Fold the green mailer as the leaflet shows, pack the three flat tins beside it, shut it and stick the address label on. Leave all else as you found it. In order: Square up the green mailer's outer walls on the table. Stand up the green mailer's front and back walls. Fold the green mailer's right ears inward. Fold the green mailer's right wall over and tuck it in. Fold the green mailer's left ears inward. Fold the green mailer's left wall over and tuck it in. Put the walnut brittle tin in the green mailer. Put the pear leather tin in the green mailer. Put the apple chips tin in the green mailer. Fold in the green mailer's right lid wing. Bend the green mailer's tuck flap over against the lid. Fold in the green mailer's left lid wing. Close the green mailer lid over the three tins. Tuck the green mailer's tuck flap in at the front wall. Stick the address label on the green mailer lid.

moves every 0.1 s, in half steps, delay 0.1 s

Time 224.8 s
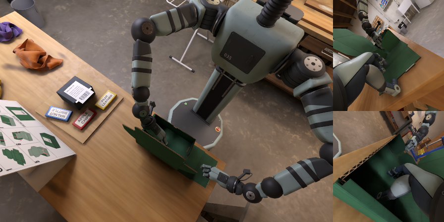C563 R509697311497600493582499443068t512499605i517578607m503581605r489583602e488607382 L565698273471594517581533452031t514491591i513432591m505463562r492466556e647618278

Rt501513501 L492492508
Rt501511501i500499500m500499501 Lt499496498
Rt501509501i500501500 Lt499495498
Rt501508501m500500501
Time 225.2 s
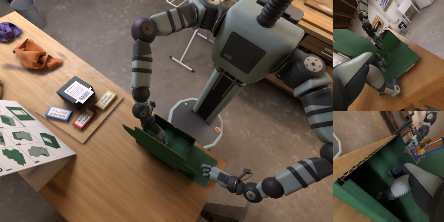C563 R509697311497600493582499443068t512499605i517578607m503579605r489583602e488607382 L565698273471594516581533452031t513491591i513432591m505463562r492466556e648619278

Rt501506500i500502499m500501500 L490496505
L488494507t500495498
L488488509
Rt501505501i501503499m500502500 L488486509
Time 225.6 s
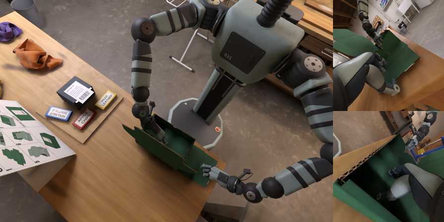C563 R509697311497600493582498443069t512498604i517578607m503579605r489583602e488607382 L565697273471594516581533452029t513490591i513432591m505463562r492466556e648619278

Rt501503501i501504499 L488484509
Rt501502501i501505499 L488486509
Ri501506498m500502500 L487486511
Rt501501500 L487486511
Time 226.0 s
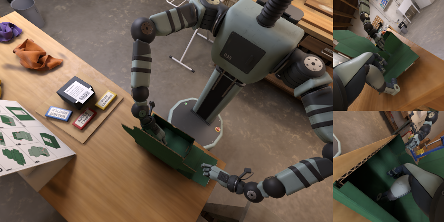C563 R509697311497600493582498442070t511497605i517577607m503581605r489583602e488607383 L565694274471594516581533452029t513489591i513432591m505463562r492466556e649617278

Rt501504501i501505499 L485486511
Rt501509501i501502499m500498500 L485488511
Rt501510501 L483490511
Rt501510501i501500499 L483490513
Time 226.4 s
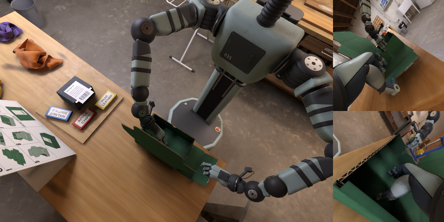C563 R509697311498600493582498442070t511497605i517579607m503581605r489583602e488607383 L564692274471594516581533452029t513489590i513432591m505463562r492466556e649616278

Rt501508501i501501500 L483490513
Rt501506501i501502500m500501500 L481488515
Rt501504501i501503500 L479486517
Rt501502500m500502500 L477486519
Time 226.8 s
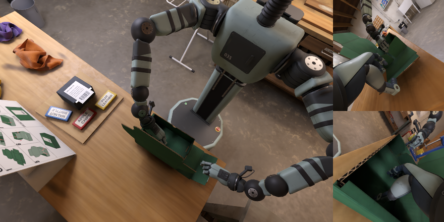C563 R509697311498600493582498442070t511498605i517579607m503580605r489583602e488607383 L562688275471594516581533452028t513489590i513432591m505463562r492466556e649615278

Ri501504499 L475488519
Rt501501500 L473490521
Ri501505499 L471492521
Rt501500500 L473496519t500501500
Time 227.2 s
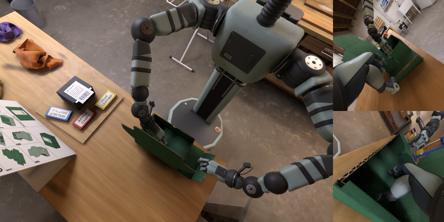C563 R509697311498600492582497442071t511497604i517579607m503582605r489583602e488607383 L558684278471594516581533452025t513486589i513432591m505463562r492466556e648613278

Rm500501500 L473496519
L490504509t500503501
L512516493t500503501
L533526482t500503501
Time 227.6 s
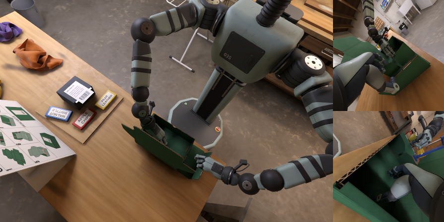C563 R509697311497600493582498442073t511496604i517582606m503582605r489583602e488607382 L555683280471594516581534451026t513486590i513432591m505463562r492466556e646612277

L537532478500500500500t500503501
L535524480492498498500t500503501
L533506482478496495500
L525494487476496495500t500501500
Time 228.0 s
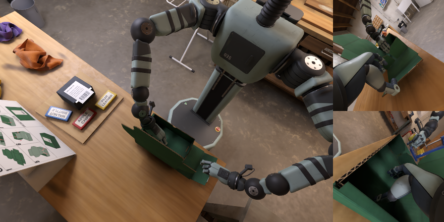C563 R509697311497600493582498443073t511496604i517582606m503582605r489583602e488607382 L564687274472596509582528450030t513490591i513432591m505463562r492466556e652612279

Lt500499500
L502500500
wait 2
Lt500500501i500499502m500500501
Lt501504506i500494508m500499511r500501505
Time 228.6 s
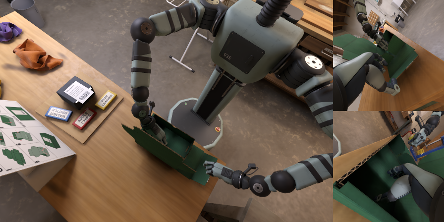C563 R509697311497600493582498443073t511496604i517582606m503582605r489583602e488607382 L565687273473596503583525450029t513489591i513432592m505463563r492466556e654610279

Lt502511512i502486513m499489529r499498523
Lt501518512i503482511m498464540r498474543
Lt500516507i504486505m499454532r498450541
Lt500511501m499459515r499450524
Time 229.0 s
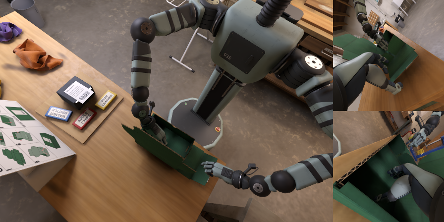C563 R509697311497600493582498443073t511496604i517582606m503582605r489583602e488607382 L565687273473596503583525450060t514503604i515415604m504445598r491458589e654610279

Lt499505499i502498500m500476502r499464505
Lm500489499r500484499
Lr500492499
hold
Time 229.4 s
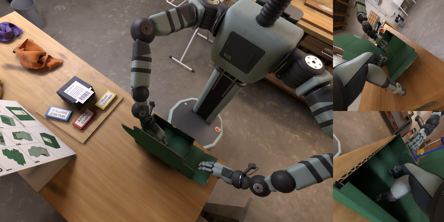C563 R509697311497600493582498443073t511496604i517582606m503582605r489583602e488607382 L565687273473596503583525450081t513510603i518411604m503412605r489412603e654610279

L500502502501502512500m500499500
R500522508 L502504502503504526500
L506506504504504534500
L506506504506504536500
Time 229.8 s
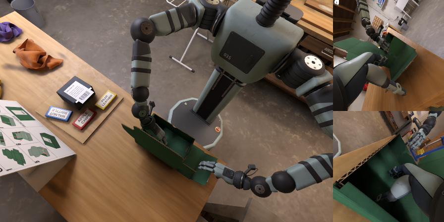C563 R509697311497600493582498443073t511496604i517582606m503582605r489583602e488607382 L565687274462592505578535449081t513511603i518411604m503411605r490410602e656612280

R500524508 L502506506506504536500
L494506508506504536500
L481506517510506535500
L467506524514508533500
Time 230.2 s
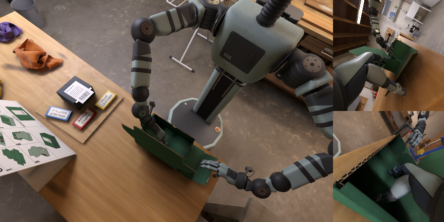C563 R509697311497600493582498443073t511496604i517582606m503582605r489583602e488607382 L565688275439579511564557449081t513511603i518411604m503411605r490410602e658620282

L461506528515506527500
L463502528511504521500
L465496524507504514500
L469492520505504510500e486526505
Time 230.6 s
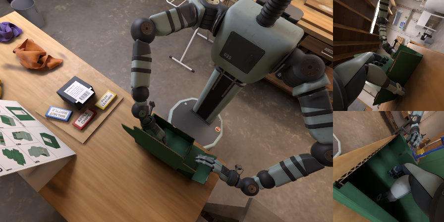C563 R509697311497600493582498443073t511496604i517582606m503582605r489583602e488607382 L557688281427565521550572452081t513511603i518411604m503411605r490410602e652630282

L475484515
L483474511500498500500
L482468509496496492500t500499500
L477466511493496486500
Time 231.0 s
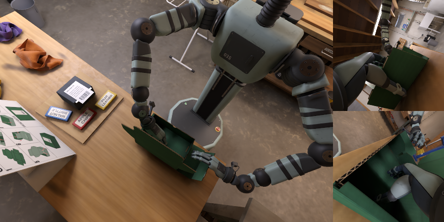C563 R509697311497600493582498443073t511496604i517582606m503582605r489583602e488607382 L552684284425563522548574453081t513512603i518411604m503411605r490410602e651632283

L471466515489494479500
L467468518485494473500t499496502
L475478515489496479500t499495502
Lt499494502
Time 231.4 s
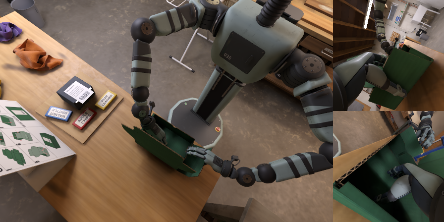C563 R509697311497600493582498443073t511496604i517582606m503582605r489583602e488607382 L547677287436575514561561449081t513514602i518411604m503411605r490410602e652622280

Lt499494502
Lt500494502
L496498502
L477490513495496490500
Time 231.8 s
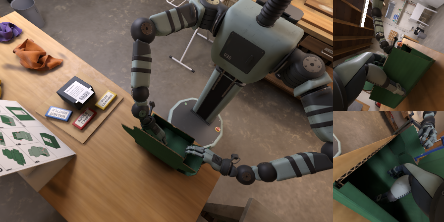C563 R509697311497600493582498443073t511496604i517582606m503582605r489583602e488607382 L547677287437577513562560449081t513511603i518411604m503411605r490410602e651620280

L453478526487492479500
L436474537485492475500
L428478542489494479500
L432486541493496486500
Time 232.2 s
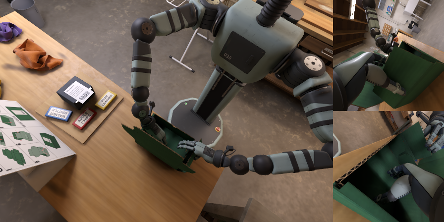C563 R509697311497600493582498443073t511496604i517582606m503582605r489583602e488607382 L536672293449586503573545448081t513510603i518411604m503411605r490410602e642615277

L440492535496498492500
L463496522e462502498
L484500509e486510501
L496502502500500500500
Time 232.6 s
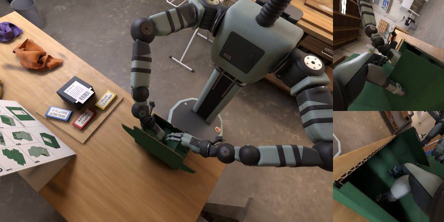C563 R509697311497600493582498443073t511496604i517582606m503582605r489583602e488607382 L528671298453588500575541448081t512511603i518411604m503411605r490410602e634614276

hold
L500502502t501495502i500501500m500501500r500501500
L516498495502502504500t501494502i500504501m500505500r500504500
L541494482504502506500t501491502i500507501m500508500r500508500
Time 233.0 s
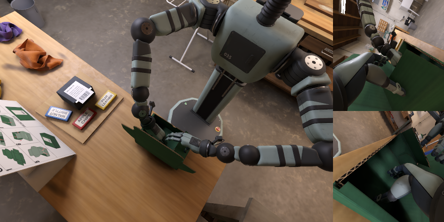C563 R509697311497600493582498443073t511496604i517582606m503582605r489583602e488607382 L528671298452588500575541448081t512511603i518412604m503411605r490410602e634614276

L564492469506502508500t501490501i500509501m500510500r500510500
L578492458505502510500t501489500i500510500m500511500r500511500
L585492450505502510500t501498500i500505500m500505500r500505500
L587496446504502508500t500505500i500504500m500505500r500505500
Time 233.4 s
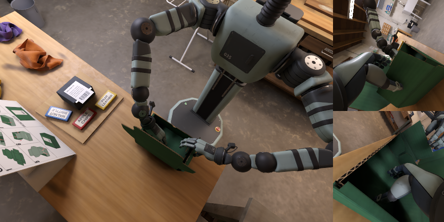C563 R509697311497600493582498443073t511496604i517582606m503582605r489583602e488607382 L542669291447585504572547449064t512499605i518423605m503423605r490422602e647613278

L585498444502502504500t500495500i500503500m500502500e567500521
L585502444t501480499i500510500m500506500
L583514448t500501499i500501500m500501500
L581526450500500498500t500505499
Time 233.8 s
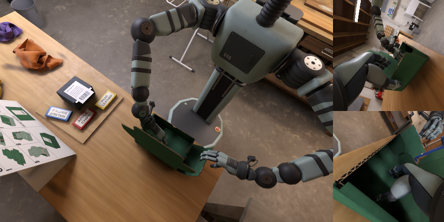C563 R509697311497600493582498443073t511496604i517582606m503582605r489583602e488607382 L561669279444583505570550448050t513490605i518429605m503427605r490425602e662612282

L566540457498500496500t500507499
L548548468498498494500t500499500
L525538483t500497500
L508518494
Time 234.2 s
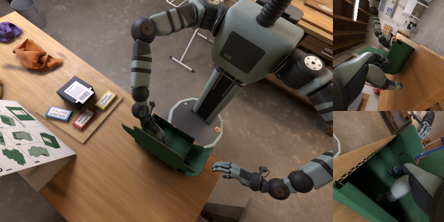C563 R509697311497600493582498443073t511496604i517582606m503582605r489583602e488607382 L574678271447584504571548449058t513496605i518426605m503426605r490425602e668613285

hold
hold
R500522508 L473518515504500496500
L448532529508500492500
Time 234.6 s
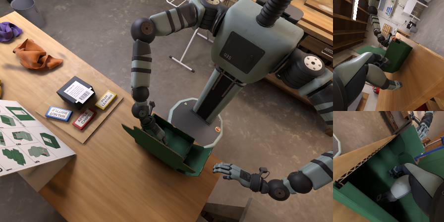C563 R509697311497600493582498442073t511496604i517582606m503582605r489583602e488607382 L573680272447585505572548449057t513496605i518426605m503426605r490425602e666614284

L434522539508500492500
L432502543504500494500
L434488543
L438482541e470506490
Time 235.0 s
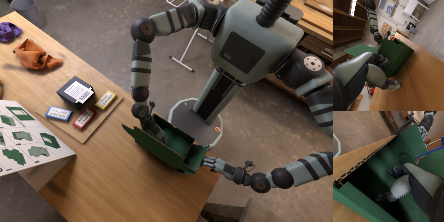C563 R509697311497600493582498443073t511496604i517582606m503582605r489583602e488607382 L559682280451587509574547451057t513496605i518426605m503426605r490425602e657615281

L440484537
L444488535m500499500
L448494531
L455500528
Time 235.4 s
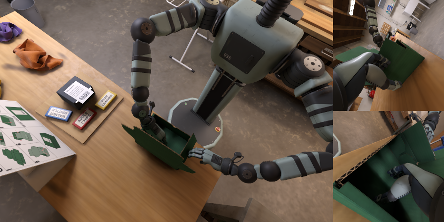C563 R509697311497600493582498443073t511496604i517582606m503582605r489583602e488607382 L547680288451587509574547451056t513496605i518428605m503426605r490425602e650617279

L463506524
L467510522498500496500i500496500
L479508513
hold
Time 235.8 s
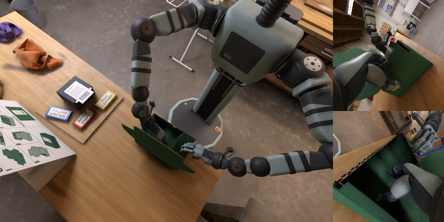C563 R509697311497600493582498443073t511496604i517582606m503582605r489583602e488607382 L541680292452587509574546451057t513495605i517426605m503425605r490425602e645618278

Li501499500
hold
L498504502t500499500i501501500m500502500r500501500
L494512504t500495500i500505500m500505500r500505500
L492522506498498496500t500492500i500509500m500509500r500508500
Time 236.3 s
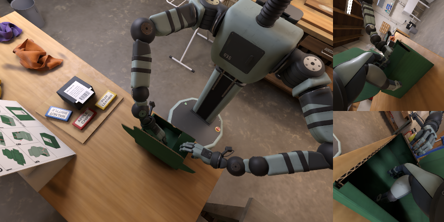C563 R509697311497600493582498443073t511496604i517582606m503582605r489583602e488607382 L541681292452587508574545451058t513495605i518424605m503426605r490426602e644618277

L492528506495496490500t500489500i500511500m500511500r500511500
L494528504491496482500t500499500i500502500m500501500r500504500
L494528502487496475500t500496500i500501500m500499500r500501500e470496496
L492526500487496471500e462492496
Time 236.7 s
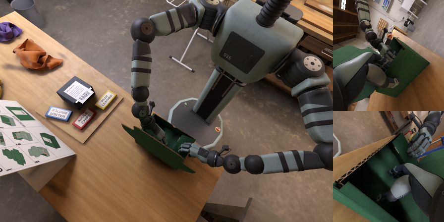C563 R509697311497600493582498443073t511496604i517582606m503582605r489583602e488607382 L540685293458591505578539451041t513487605i518433605m503434605r490435602e640618277

L488528495490494469500t500493499i500506500m500504500r500502500e450486495
L487526489491494472500i500506500r500504500
L491516490493498482500t500495499r500505500
Lt500496500i500505500m500504500r500505500
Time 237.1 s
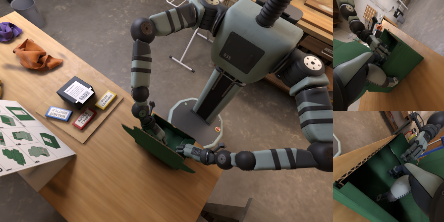C563 R509697311497600493582498443073t511496604i517582606m503582605r489583602e488607382 L538691292477597496585518451036t513483604i518434605m503434605r490436602e631616276

Lt500496500m500504500r500501500
Li500505500m500504500r500502500
L500500500t500496499i500505499m500505499
Lt500494499i500506499m500505499r500502499
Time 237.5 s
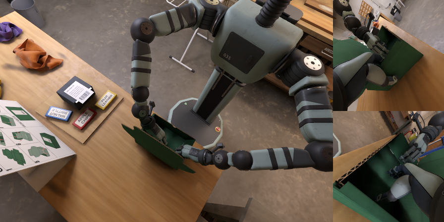C563 R509697311497600493582498443073t511496604i517582606m503582605r489583602e488607382 L538692291480598495586515451030t513479604i518437606m503437605r490438603e629615276

Lt500493499i500506499m500505499r500502499
Lt501492498i500506499
R500520508 L500498500496500500500t501491498i499507499m500505499
L504498500484502503500t501489497m500506499
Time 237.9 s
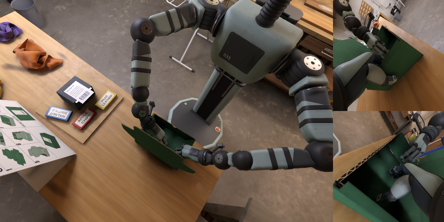C563 R509697311497600493582498443073t511496604i517582606m503582605r489583602e488607382 L538692291480598495586515451026t513477604i518439605m503439605r490440602e629615276

R500518508 L504496500472504505500t501489497i499508499r500501500
L506498500468504508500t501488497i500509498m500506499
L504500498465504510500t501488497i500511498m500507498r500501500
L504502496465502510500t500487496i500512497m500508498r500501500
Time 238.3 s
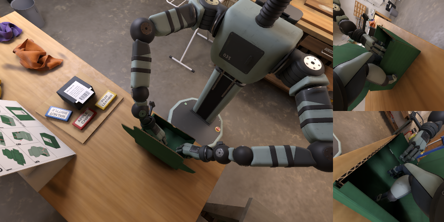C563 R509697311497600493582498443073t511497604i517583606m503582605r489583602e488607382 L538692291475594476584508446022t514474603i518439605m503440606r490441602e631614276

L504504496465502512500t500487496i500513497r500502500
L502508494465504512500t499486495i499514496m500508497e512522503
L502508494469504510500t499485495i499515497r500502500
L502506494482500507500t499485494i499515496m501507497r500502500
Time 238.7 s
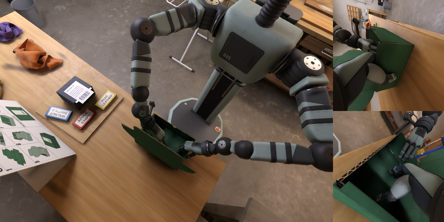C563 R509697311497600493582498442073t511497604i517583606m503583605r489583602e488607382 L539692290468585458582503443018t514472603i518441605m503443605r490442602e633616276

Lt500484494m501507498r500502500
Lt500484494i499515496m501507498r500502500
Lt500483494i499516496m500507498r500502500
Lt501482493i499516495m500508498r500502500
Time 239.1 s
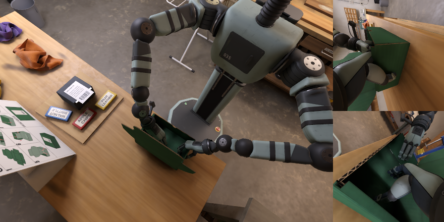C563 R509697311497600493582498442073t511497604i517583606m503583605r489583602e488607382 L539692290465580452582501443014t514470603i518443605m504445605r490445602e634618277

Lt501480491i499517494m500508497r500503499
Lt501479491i499518494m500509497
hold
Lt502478490i499518494m500510497r500502500
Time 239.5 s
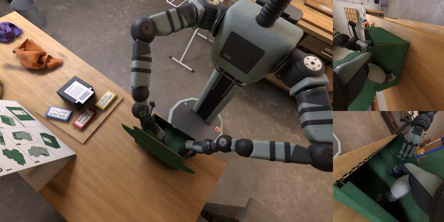C563 R509697311497600493582498442074t511497604i517583606m503583605r489583602e488607382 L539693290465580452582501443012t513469603i518445605m503446605r490447601e634618277

Lt502476489i499519493m501510496
L498502496t503475488i499519493m501511496
L500508496t503474487i499520492r500503499
L500516496
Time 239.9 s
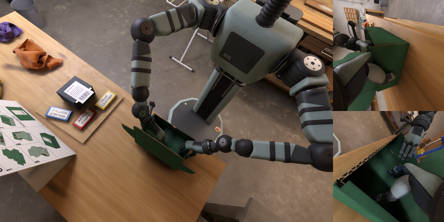C563 R509697311497600493582498442074t511497604i517583606m503583605r489583602e488607382 L539693290465580452582501443010t513469603i517446605m504447605r490448601e634618277

L502522494t504473486i500520492m500511495r500503499
L502526494
L502532494t506473485r500503499
L502536494t506472484
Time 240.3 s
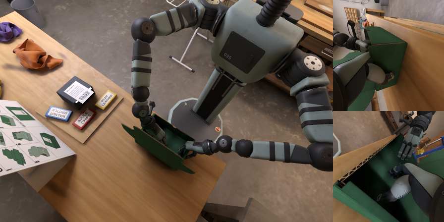C563 R509697311497600493582498442074t510497604i517583606m502583605r489583602e488607382 L539694289465580451583502444004t511467602i520451604m503451604r490450601e634619277

L504536494
Lt506470482i496516492
hold
hold
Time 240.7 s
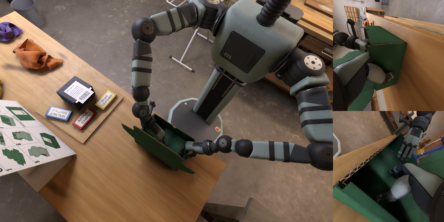C563 R509697311497600492582498442074t510497604i517583606m502583605r489583602e488607382 L539694289465580451583502444003t511467602i519451604m503451604r489450600e634619277

L506542494498504498500t506472484i498515493
L506546492t506477488i498512494m500506497r501501500
L508546492t505480491i498510496m500505498
Lt504482493i497508497m500504499r500500501
Lt504484494i499507498m501503499
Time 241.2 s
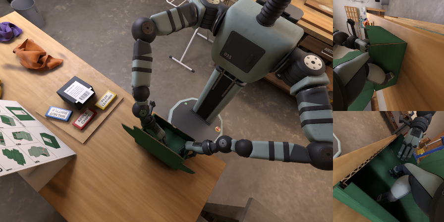C563 R509697312497600492582498442074t510497604i517584606m502583605r489583602e488607382 L539694289465580452583502444004t510467602i518452604m503451604r490450601e633619277

Rt503500501 Lt504485495i499506498
Lt505486495m501502499r500501500
Li499505498m500502499
Lt505486495
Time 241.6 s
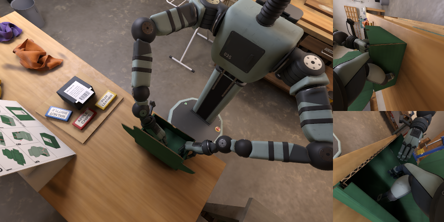C563 R509697312496600493582499442074t510497605i517584606m502583605r489583602e488607382 L539695289466581452583502444005t510469602i518452604m504451604r490450601e633619277

Rt503504501i501498501m501499501 Lt505487495r500501500
Rt503508501i500496501m501497501
Rt503511501i500494501
Rt503516501i500492501m501495500 Li500504499r500501500
